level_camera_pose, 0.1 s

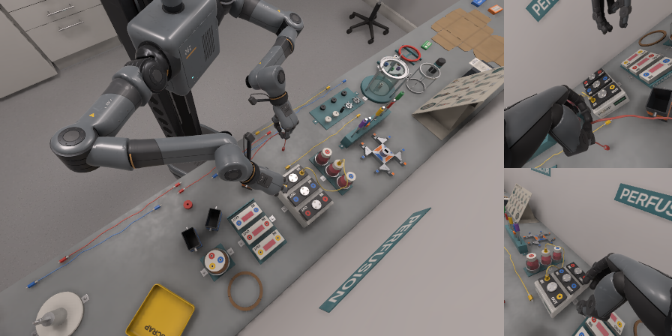R 108 722 271, 15 94 30, 89 0 -45, 32, tips 17 23 124, 26 71 125, 6 71 124, -13 40 67. L 159 791 492, 1 100 1, -66 0 75, 0, tips 17 -38 108, 24 -50 110, 6 -44 65, -13 -42 58. Base. Camera 1780, 5 92 40, 100 -6 0
R527680318515594530589500455032t500500500i500500500m500500500r500500500 L540698373501600501434500575000t500500500i500500500m500500500r500500500 B500500500

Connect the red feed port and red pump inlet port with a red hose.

R534684324516594529589499455032 L542685373501600501432500573000t500496498i499505497r500501501
